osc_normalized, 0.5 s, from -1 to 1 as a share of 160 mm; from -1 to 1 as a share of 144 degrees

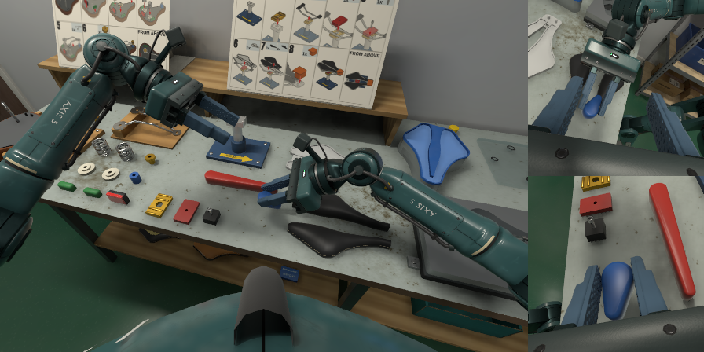R 456 -5 900, 15 81 -57, 98 -19 -1, 31. L 477 65 1065, -21 -86 -47, -97 12 21, 65. Base. Head 0 47. Camera 109 0 1331, 68 0 -73, 0 -100 0

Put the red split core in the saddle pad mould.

[0.005, -0.277, 0.136, -0.001, 0.000, 0.002, 1.00, 0.285, -0.163, -0.719, 0.021, -0.064, -0.043, 0.16, 0.000, 0.000, 0.000, 0.000, 0.000]
